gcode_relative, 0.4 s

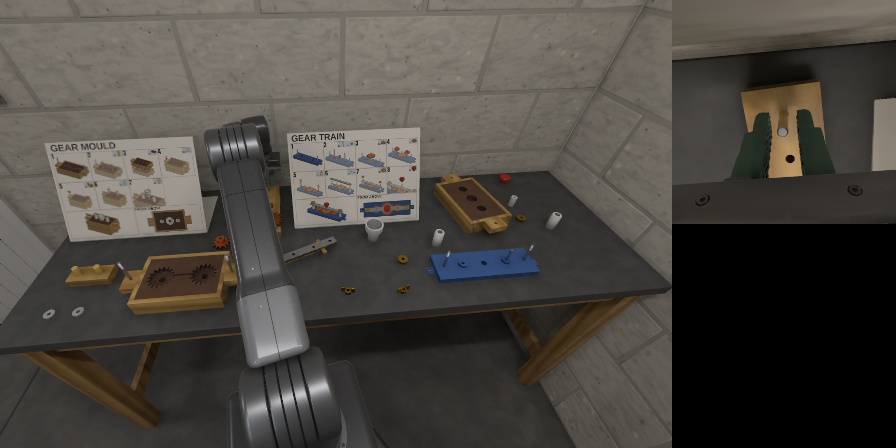R 845 -36 61, 17 -3 -98, -18 -98 0, 20. Base. Camera -87 -23 705, 70 -20 -69, -27 -96 0

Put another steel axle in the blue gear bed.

G91 G1 X0.1 Y0.3 Z5.0 A0.0 B0.0 C0.0 S0.0
